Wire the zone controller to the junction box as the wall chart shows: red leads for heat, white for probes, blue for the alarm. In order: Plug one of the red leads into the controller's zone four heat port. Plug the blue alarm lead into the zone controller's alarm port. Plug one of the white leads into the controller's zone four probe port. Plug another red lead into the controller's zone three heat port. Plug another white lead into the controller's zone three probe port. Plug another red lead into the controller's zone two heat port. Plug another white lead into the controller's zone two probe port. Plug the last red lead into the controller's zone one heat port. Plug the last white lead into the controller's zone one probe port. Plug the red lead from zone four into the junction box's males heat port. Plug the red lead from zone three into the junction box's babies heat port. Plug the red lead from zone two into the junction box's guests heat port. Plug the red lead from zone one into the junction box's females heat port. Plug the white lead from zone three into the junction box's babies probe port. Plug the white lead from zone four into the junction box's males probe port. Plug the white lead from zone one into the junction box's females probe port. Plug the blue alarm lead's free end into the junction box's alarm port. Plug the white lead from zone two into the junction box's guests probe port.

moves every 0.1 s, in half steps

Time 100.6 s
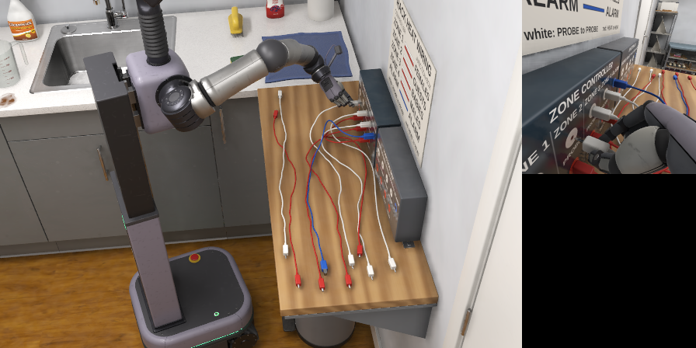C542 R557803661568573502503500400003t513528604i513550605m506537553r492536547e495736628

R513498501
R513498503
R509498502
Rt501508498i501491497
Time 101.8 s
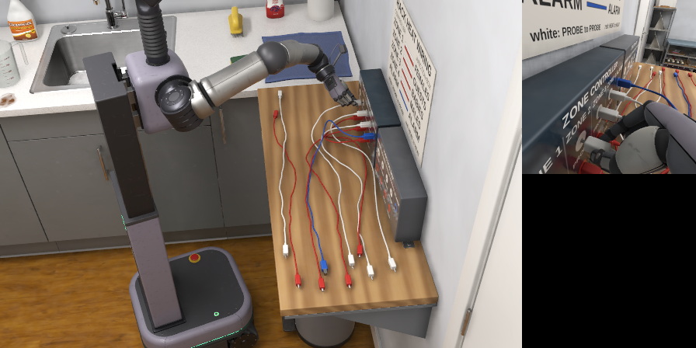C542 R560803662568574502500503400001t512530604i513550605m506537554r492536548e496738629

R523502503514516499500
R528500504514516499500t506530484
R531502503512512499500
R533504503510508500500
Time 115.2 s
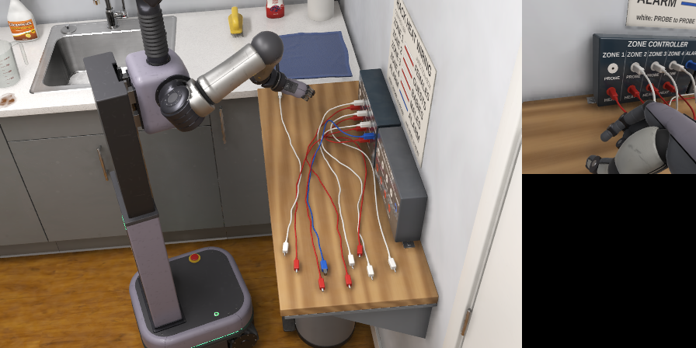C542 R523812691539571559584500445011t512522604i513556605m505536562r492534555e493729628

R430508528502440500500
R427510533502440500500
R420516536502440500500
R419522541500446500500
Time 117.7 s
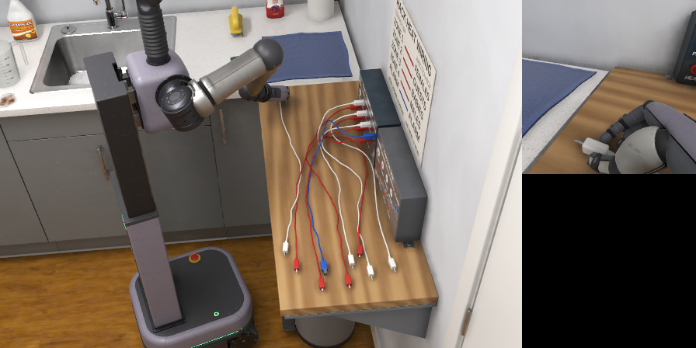C542 R501827710502571571600500497006t513526604i513553605m505536562r492534555e493740636

Rt500504500i500496500
Ri500496500
Rt500502499
Rt500508497i501491497m500500498r500500499
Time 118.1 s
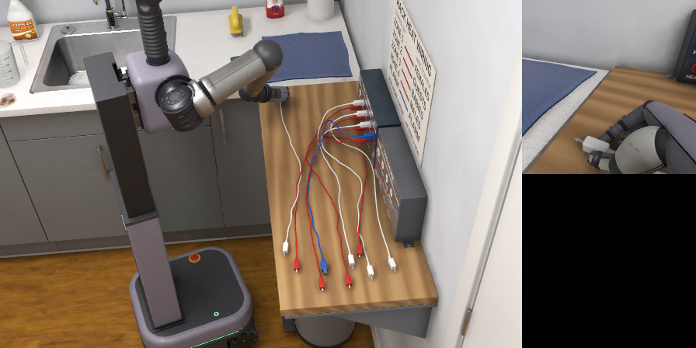C542 R501828710502570571600500497004t513527604i513551606m505536563r492534555e493741637

R498498500t501514495i503486494m500500497r500500497
R499476496500502500500t501516494i503484493
R502450489500508500500t501516494m500500497
R512424479500526500500t501511497i501490497r500500498
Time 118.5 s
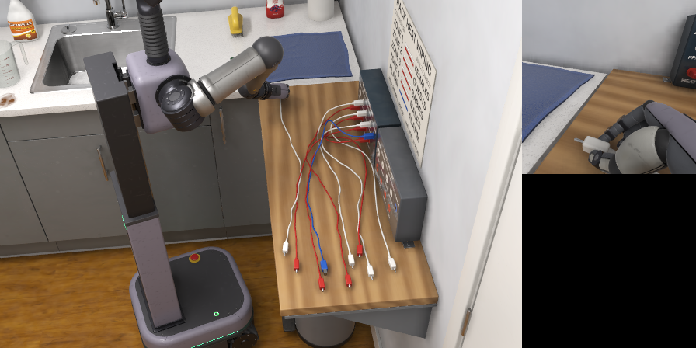C542 R502823709504570571600500494002t513529604i514550605m505536559r492534552e493738635

R521414467500544500500t500507498i500494498m501500497r500500498
R534422460500556500500t501508498i501493498r500500498
R543440455500560500500t501509497i502491497m500500497r500500498
R549458454498562500500t501511496i502489496r500500498
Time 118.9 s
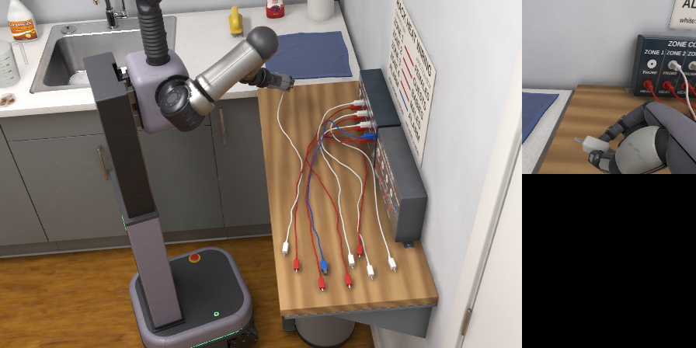C542 R508811703523570567594500467003t513528604i513550605m506536557r492534550e490728633

R553472453498562500500t501513496i502487496m500500497r500501498
R555478455500562500500t502514495i502486494
R556484457500562500500t501512496i501488495m500501498r500501499
R556486457500562500500t501511497i501489496r500501499
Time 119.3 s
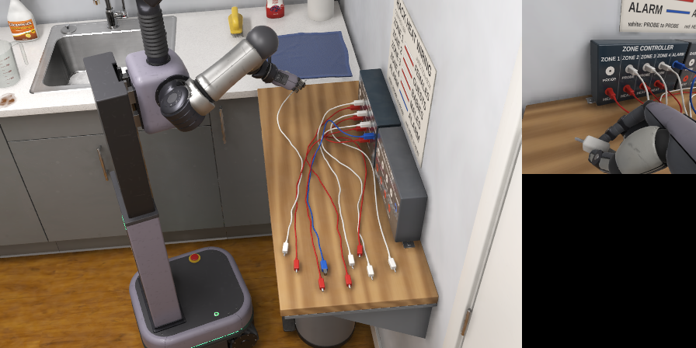C542 R519807694548571552573501431002t513529604i513550605m506537553r492535548e490728633

R554486457500562500500t501506498i501494498
R556486457500562500500
R558486456500562498500
R563486453498562498500
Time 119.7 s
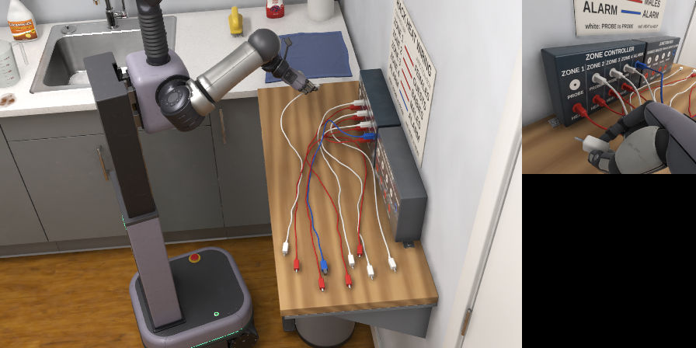C542 R530804685564571530542501409003t513528604i513550605m505537553r492536547e490731634

R571486451498562500500
R586488452500558500500
R597494456500552500500
R595500468500534498500
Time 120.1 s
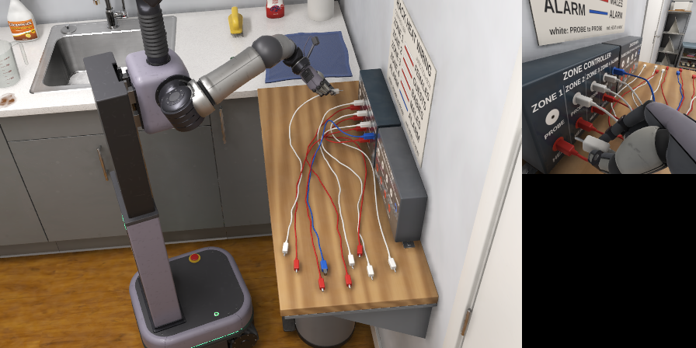C542 R546803677570571507510500400003t513528604i513550605m505537553r492536547e492737635

R582502484t500509498i501492498
R554502494t501511497i502490497
Rt501512496i502488496
Rt501510497i502490496r500501499
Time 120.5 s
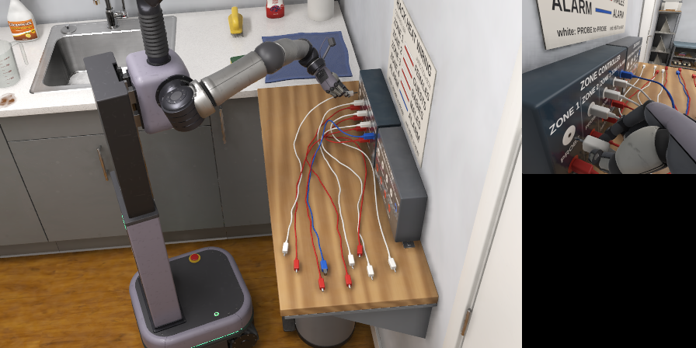C542 R555804675571571504506500400003t513529604i513551605m505537553r492536547e493743637

R498496500t501506498i501493498
Rt500506498
Rr500500501
hold
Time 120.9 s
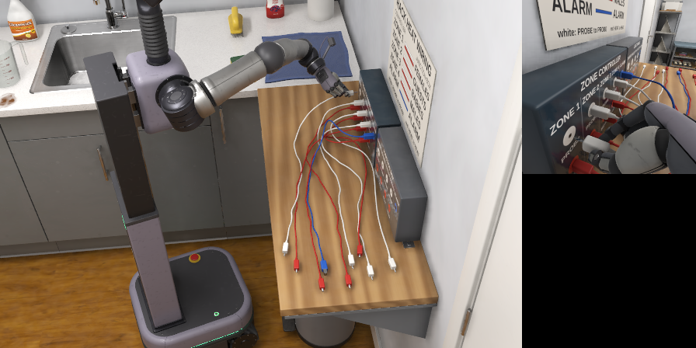C542 R555804675571571504506500400003t513528604i513551605m505537553r492536547e493743637

hold
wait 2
R498496500501504506500
R502496500500506510500
R504496501
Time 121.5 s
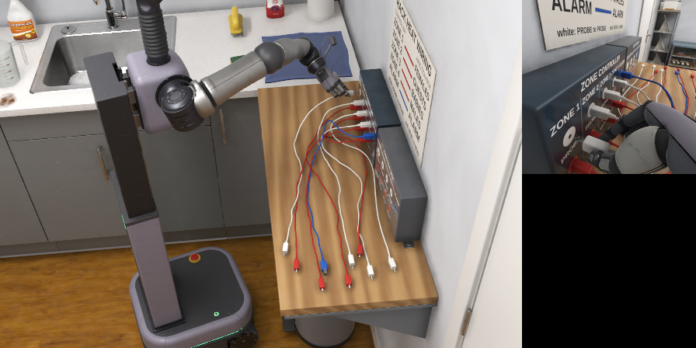C542 R555803675569572503504500400003t513528604i513551605m505537553r492536548e493743637

R507496503
R509498502
R511498502
R513498501
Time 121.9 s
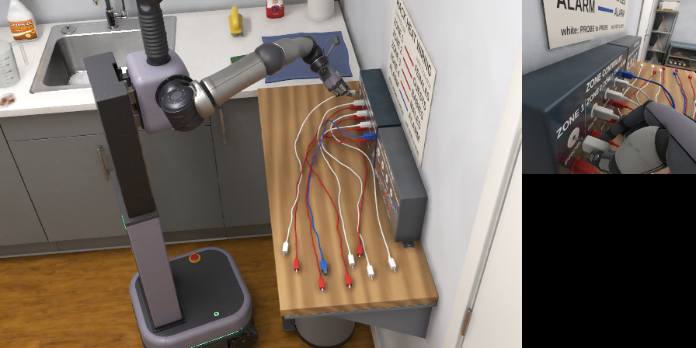C542 R557803675567574502503500400003t513528604i513551605m505537553r492536548e493745638

R513498501
R508498500
Rt502507498i501492497
Rt503509498i501490497
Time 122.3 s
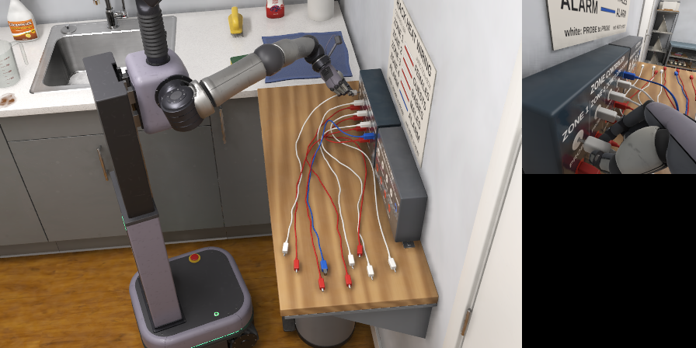C542 R558803675567574502503500400003t512529604i513551605m505537553r492536548e493746638

Rt503511497i502489496r500500499
Rt503513496i502487496
Rt503514495i502486495
Rt504519493i504481492
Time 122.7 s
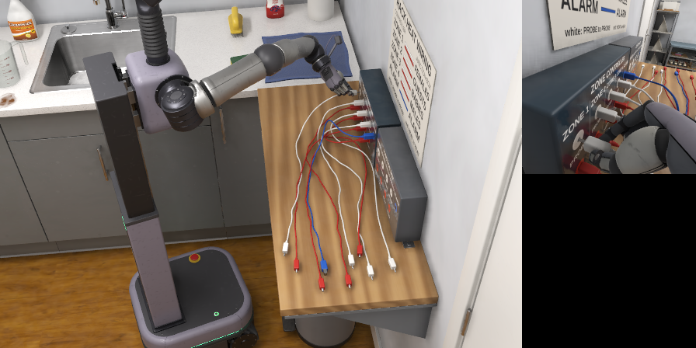C542 R558803675567574502503500400002t513529604i513550605m505537553r492536547e493746638

R506500501502502500500t505528486i506472485r500500501
R509500502504504499500t506530484i507469482
R515502503508510500500t506531484i507469482
R519502504512514499500
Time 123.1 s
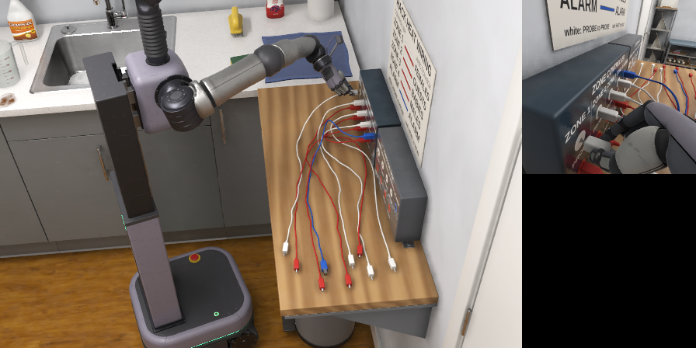C542 R559803676568574502501502400001t513530604i513550605m505537553r492536548e493747639

R523502503515516501500r500500499
R527500502514514499500
R531502501512512499500
R533504503508508498500
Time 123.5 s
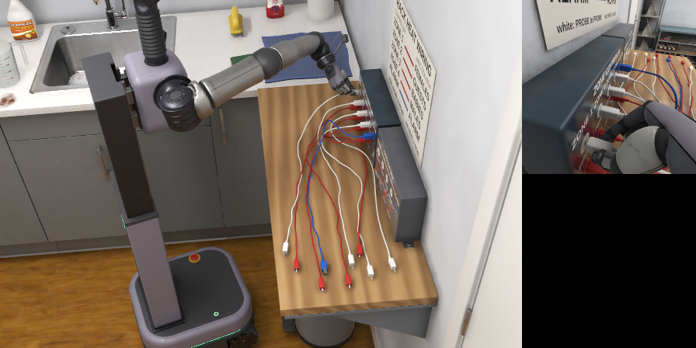C542 R561803676567574502492510401000t510531603i513551605m505537553r492536547e492751641

hold
R523504501t508529484
hold
hold
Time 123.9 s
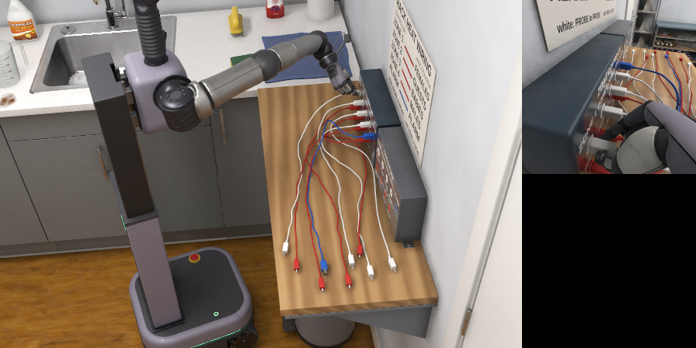C542 R562803676568574502490512401000t507533602i513552605m505537553r492536547e491753643

hold
R512504499496494499500t507521490i505473487
R506502501490488500500t503507498i502490497
R500500500485484499500t500499500i500501500
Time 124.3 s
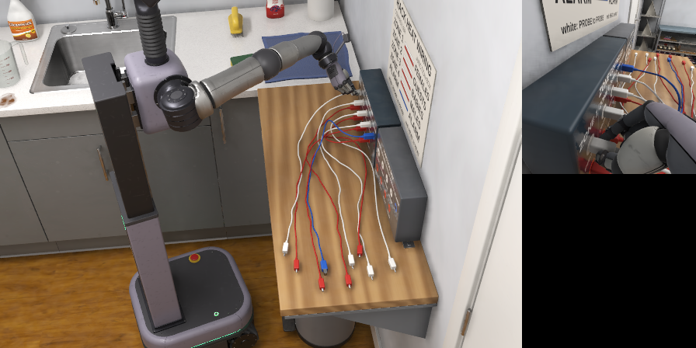C542 R562803676567574502494508401000t507533602i513553606m505537553r492536547e492752642

R498498498484482500500t500498500i500502500
R494496499485484499500t500497500i500502500
R489490496490488500500t500496500i500503500
R480468484494492499500
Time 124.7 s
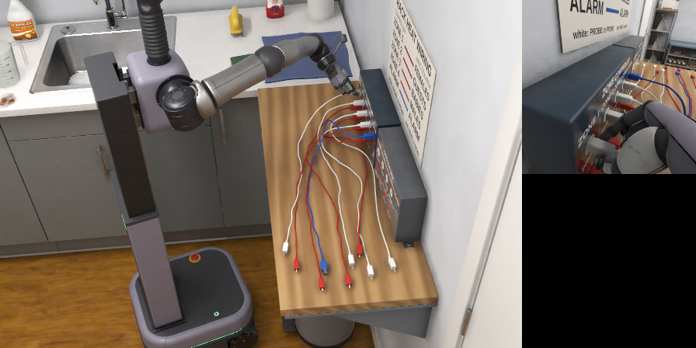C542 R561802676567574502502501400006t506529602i513557606m505537553r492536547e493748640

R472444465t501496500i500501499m500500501r500500501
R467424427493490504500t503497501i500499500m500499503r500499503
R465418389487480507500t503497501i500499500m500499504r500499504
R465426360482470500500t504497501m500500505r500498505
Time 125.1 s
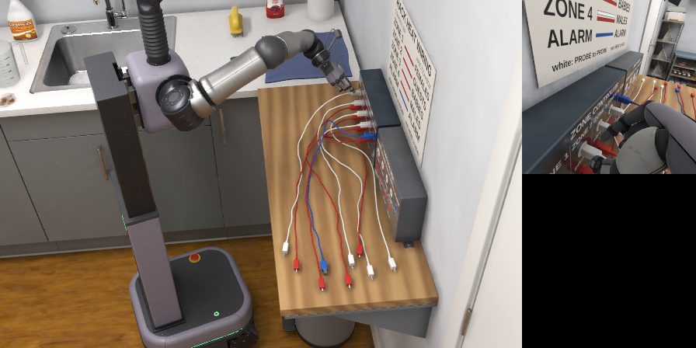C542 R556790663566575504511495401010t509525603i513557606m505536556r492535550e495732627

R466438350479464488500t503498501m500500504r500498505
R467456352478460476500m500500504r500499504
R470472357478460468500t502499501m500499503r500500503
R471488363478462464500m500500502e467464380
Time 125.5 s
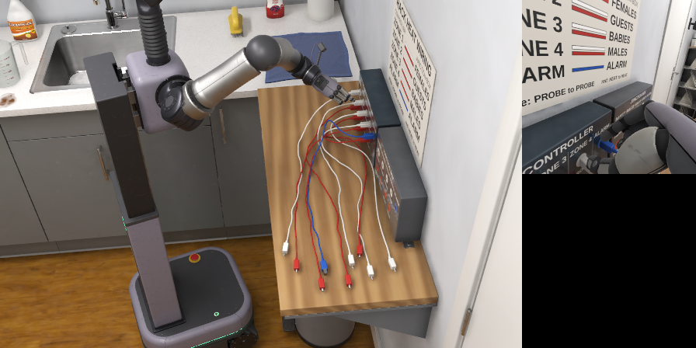C542 R552782637575565511532479407011t512523604i513557606m505536561r492534555e491716601

R473498369475466463500m500500502
R474504375471470463500
R477508378468474466500
R478510382465478473500
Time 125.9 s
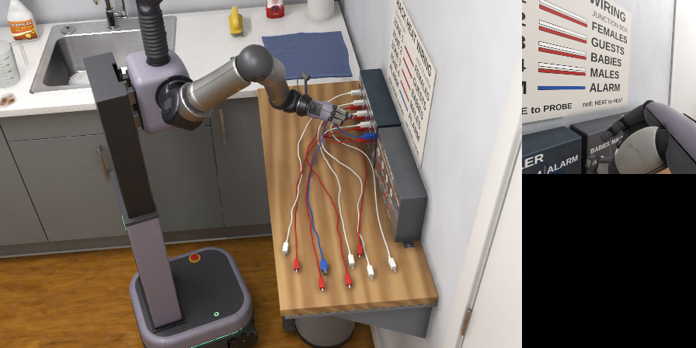C542 R548782614585550516541456420011t513522605i513557606m505536562r492534555e486714586

R478512384463482482500
R482514385459488493500
R485516387454492504500
R489520386451496517500
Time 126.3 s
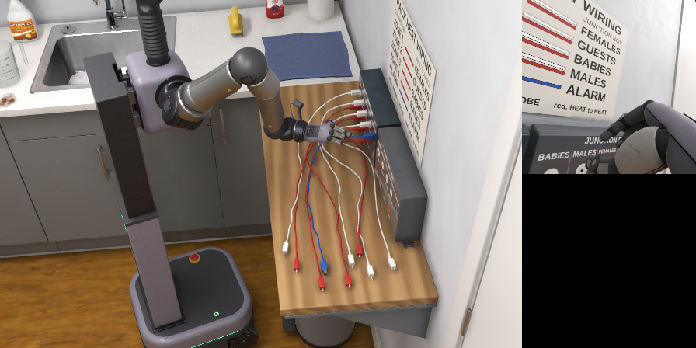C542 R546785597586550512544439434011t513522605i513557606m505536562r492534555e482712581

R491526387447498528500
R495532386444500543500
R499538385440502554500
R505544386439502567500
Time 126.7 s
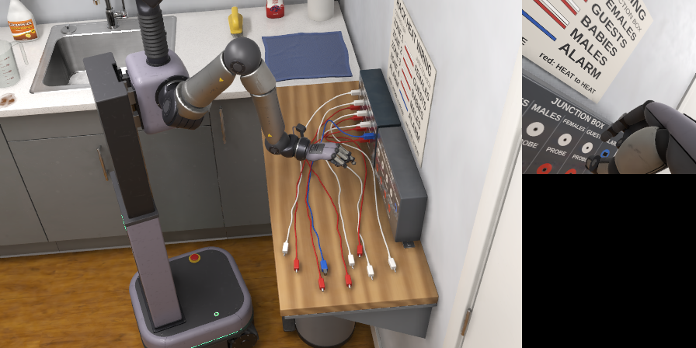C542 R545792573569572490563434460011t513522605i513557606m505536562r492534555e478707584

R509554385437500576500
R514566382438496581500
R520578379440494587500
R524588378444492588500
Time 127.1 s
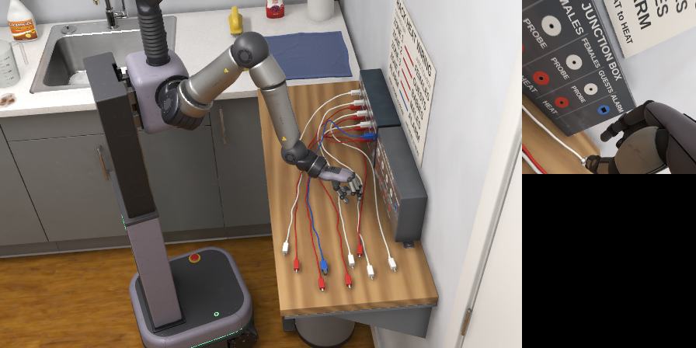C542 R546805551530587461591461482011t513522605i513557606m505536562r492534555e483709594

R525592382449492585500
R520582399464496570500
R515566421476502550500
R508538453488504529500
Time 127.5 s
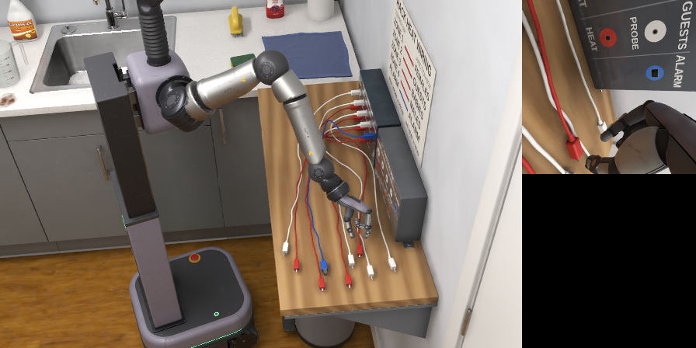C542 R549819533496583444599497489011t513522605i513557606m505536562r492534555e495724597

R501518479
hold
hold
hold
hold
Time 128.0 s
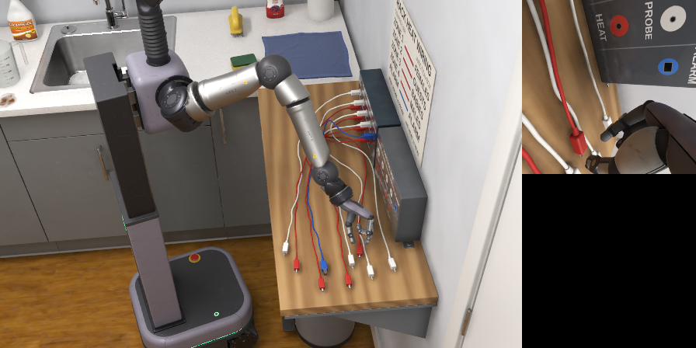C542 R549820532493582443599500488011t513522605i513557606m505536562r492534555e497728597

hold
R498498502
hold
R500498502
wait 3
